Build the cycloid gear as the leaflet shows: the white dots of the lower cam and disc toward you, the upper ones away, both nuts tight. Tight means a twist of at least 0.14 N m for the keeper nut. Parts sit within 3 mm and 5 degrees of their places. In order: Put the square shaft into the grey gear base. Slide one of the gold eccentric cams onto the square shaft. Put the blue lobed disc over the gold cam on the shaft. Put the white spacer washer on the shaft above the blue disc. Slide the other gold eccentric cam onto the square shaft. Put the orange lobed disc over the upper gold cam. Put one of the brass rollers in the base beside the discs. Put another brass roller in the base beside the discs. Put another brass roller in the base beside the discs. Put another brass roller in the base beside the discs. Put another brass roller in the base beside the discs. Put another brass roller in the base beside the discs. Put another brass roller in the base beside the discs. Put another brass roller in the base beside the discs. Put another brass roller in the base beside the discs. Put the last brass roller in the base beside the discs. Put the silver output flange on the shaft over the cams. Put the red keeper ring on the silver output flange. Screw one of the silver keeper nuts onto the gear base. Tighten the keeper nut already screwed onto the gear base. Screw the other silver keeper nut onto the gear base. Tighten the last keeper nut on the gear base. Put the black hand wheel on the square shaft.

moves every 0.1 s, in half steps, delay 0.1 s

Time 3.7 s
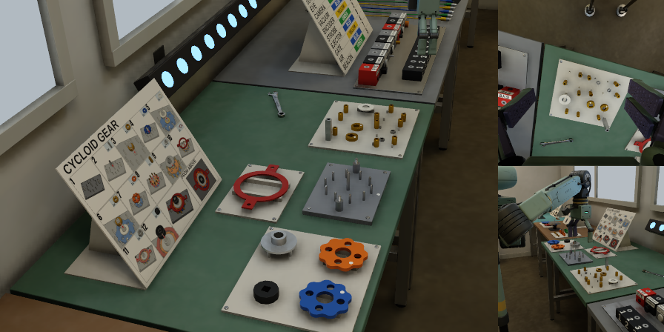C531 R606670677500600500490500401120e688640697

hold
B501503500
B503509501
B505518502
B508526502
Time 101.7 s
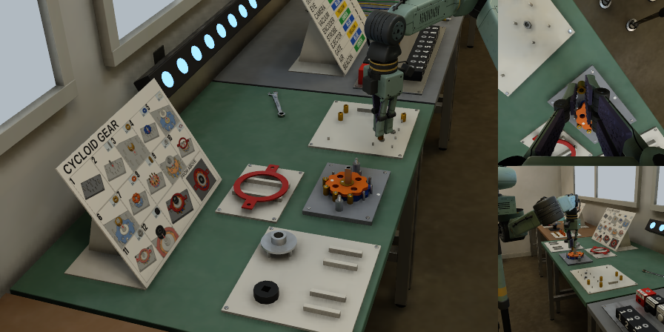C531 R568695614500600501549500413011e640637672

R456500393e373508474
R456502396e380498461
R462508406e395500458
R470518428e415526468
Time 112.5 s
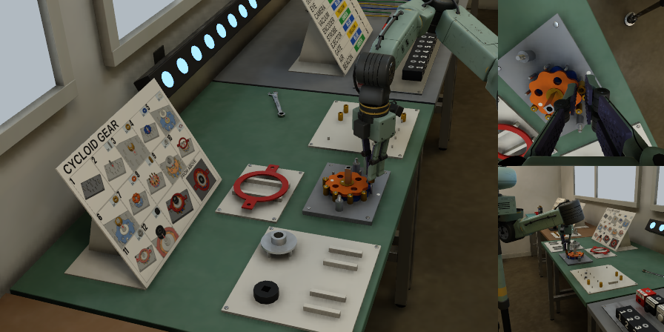C531 R560708589500600501561500420011e608642665

hold
R500506500
R500510503
R500512503
R500514500
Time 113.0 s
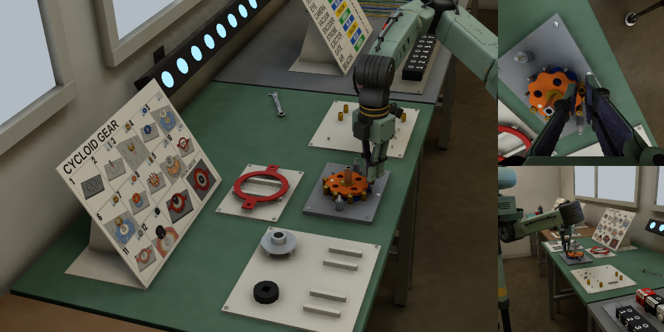C531 R560709589500600501561500420011e608642665

R500518500e498504501
R500520500e498504501
R500518500e498504501
R500514500e498506501
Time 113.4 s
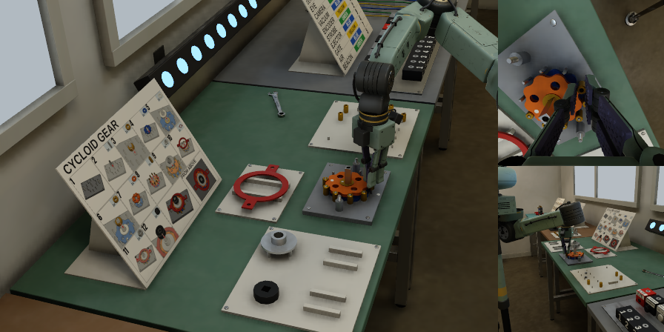C531 R560713589500600501561500420011e607644666

R500508500e500506503
Re501500502
hold
hold
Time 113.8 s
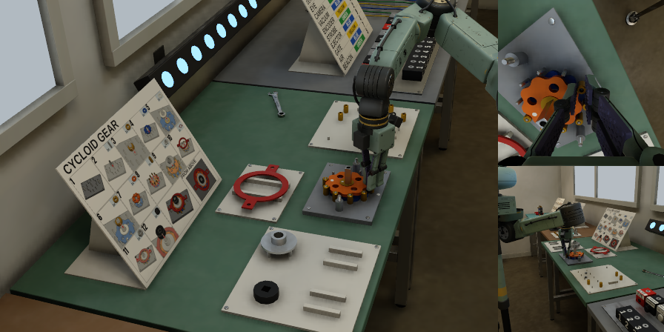C531 R560715589500600501561500420011e607644666

R500500500500500500515
R500500500500500500507
hold
hold
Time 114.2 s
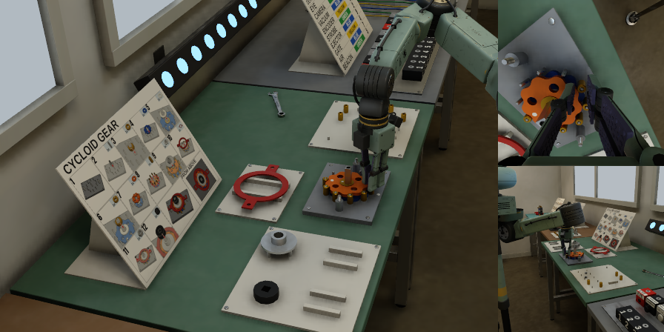C531 R560715589500600501561500420019e607644666

R500498500
R500486500
R500470500
R500446503
R499432511500500500506e521472500
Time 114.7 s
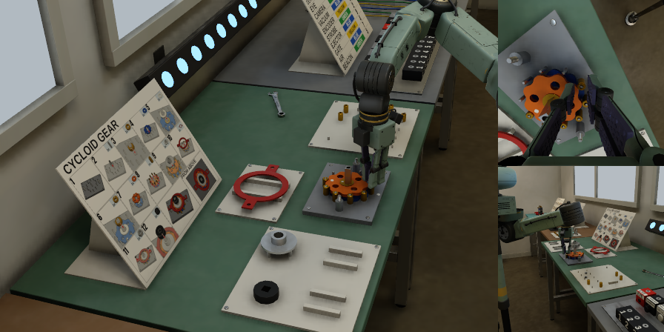C531 R560711589500600500561500421019e608643666

R497444537e539482512
R493466566e555498521
R491486592e567518529
R491496610e576526530
